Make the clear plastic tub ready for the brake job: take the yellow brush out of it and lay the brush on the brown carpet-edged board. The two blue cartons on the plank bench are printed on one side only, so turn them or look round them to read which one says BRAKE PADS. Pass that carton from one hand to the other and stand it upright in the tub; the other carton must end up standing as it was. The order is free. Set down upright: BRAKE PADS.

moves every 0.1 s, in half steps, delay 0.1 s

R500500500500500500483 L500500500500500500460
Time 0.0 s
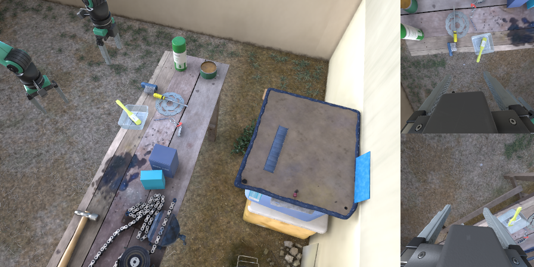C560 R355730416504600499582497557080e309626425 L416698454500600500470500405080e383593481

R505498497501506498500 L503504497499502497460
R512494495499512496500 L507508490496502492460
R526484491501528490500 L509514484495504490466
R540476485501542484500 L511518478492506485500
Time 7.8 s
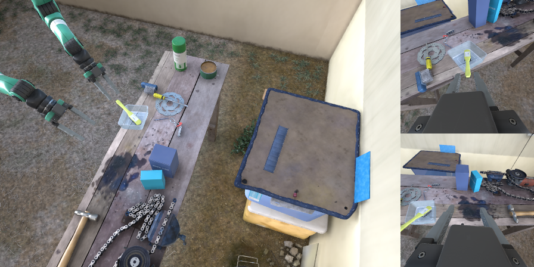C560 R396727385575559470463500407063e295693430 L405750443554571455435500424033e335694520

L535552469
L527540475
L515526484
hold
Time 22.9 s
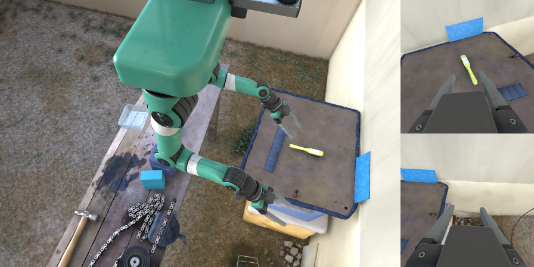C560 R576747313575559470463500407063e474713357 L606766408564561454442500419059e509714449

L495480509500518500500
hold
hold
hold
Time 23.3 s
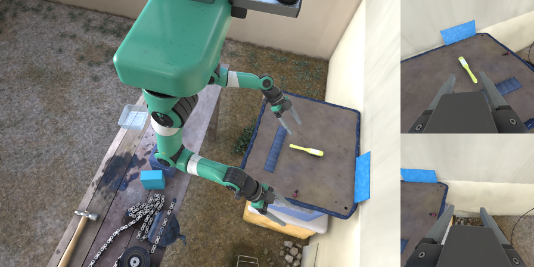C560 R576747313575559470463500407063e474713357 L605763410559561448434500425059e509714448

hold
L500498500
R500490500e500490500 L500490500e500490500
R500476500e500476500 L500474500e500476500
R500454500e500458500 L500456500e500458500
R500438500e500448500 L500440500e500448500
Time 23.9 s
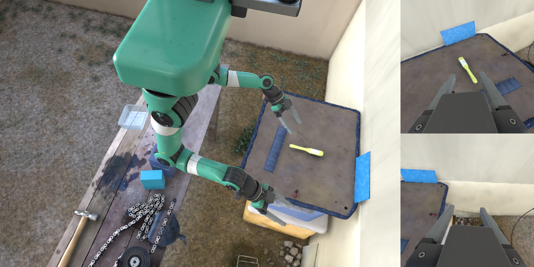C560 R576746313575559470463500407063e474712357 L605761410559561448433500425059e509713448

R500432500e500444500 L500434500e498442499
R500436500e500442500 L500436500e500442500
R500440500e500442500 L500440500e500442500
R500442500e500442500 L500442500e500442500
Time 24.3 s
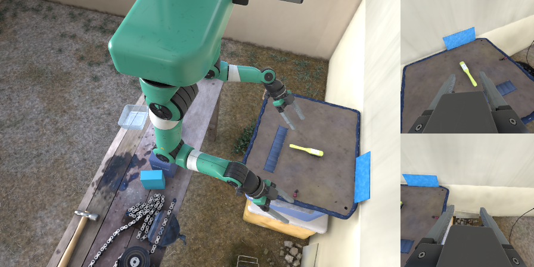C560 R576736313575559470463500407063e474704357 L605752410559561448434500425059e509705448

R500450500e500442500 L500448500e500442500
R500464500e500450500 L500464500e502450501
hold
hold
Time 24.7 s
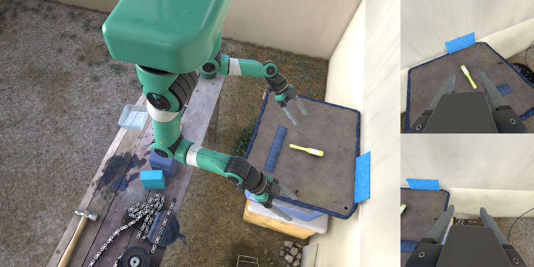C560 R576728313575559470463500407063e474695357 L605743410559561448433500425059e509696448

hold
hold
B499500500
B496500501
B490499504
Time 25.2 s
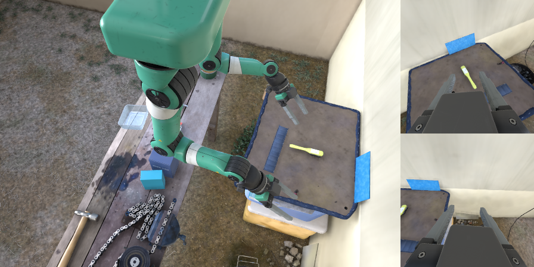C560 R576727313575559470463500407063e474693357 L605743410559561448434500425059e509694448

B482498506
B475497509
B468496511
B461495514
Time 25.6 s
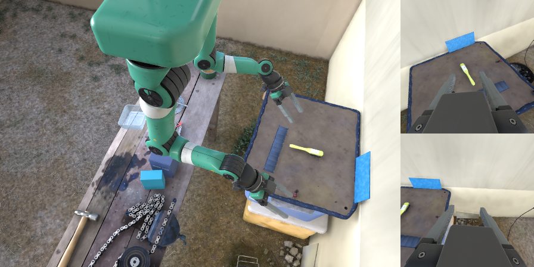C560 R571727315576559471465500406063e469693358 L599742412560561448435500424059e503694450

B454495516
B448494518
B443493519
B439492521
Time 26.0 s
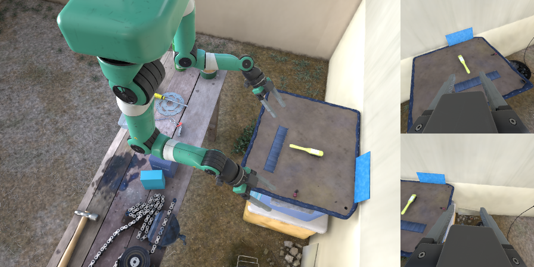C560 R557727321577559475469500405063e453693360 L581742420562561451438500422059e483694453

B435492523
B431492524
B427491525
B425490526
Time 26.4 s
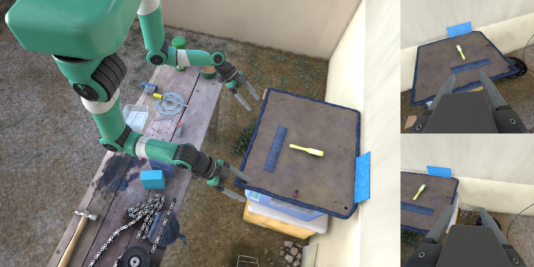C560 R537727329578559480475500403063e430693361 L554742429565561455443500418059e454694456

B423490527
B422490527
B422490527
B422490527
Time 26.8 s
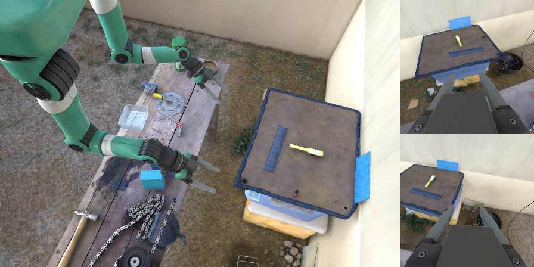C560 R511727337580559485482500402063e403693361 L521742438568561460449500414059e420694457

B423490527
B425490526
B427490525
B430491524
